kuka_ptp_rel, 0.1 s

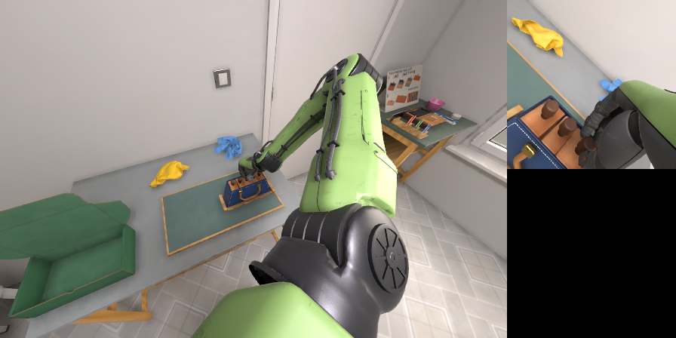R joints -54 113 118 -36 120, 431 -392 161, 5 -3 -100, 98 -17 5, 13, tips 14 32 124, 25 62 126, 6 59 125, -10 43 56. Torso joints 791. Base. Head -49 49. Camera 102 -59 744, 44 -50 -75, -75 -66 0

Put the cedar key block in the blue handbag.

PTP_REL {A1 0.46, A2 -0.27, A3 0.61, A4 -1.05, A5 -0.73}
GRIP(28.8)
SET_thumb({thumb_x 0.4, thumb_y -4.9, thumb_z 0.0})
SET_index({index_x -0.1, index_y 3.8, index_z -0.1})
SET_middle({middle_x -0.3, middle_y 5.2, middle_z 0.5})
SET_ring({ring_x 0.0, ring_y -0.6, ring_z 3.3})
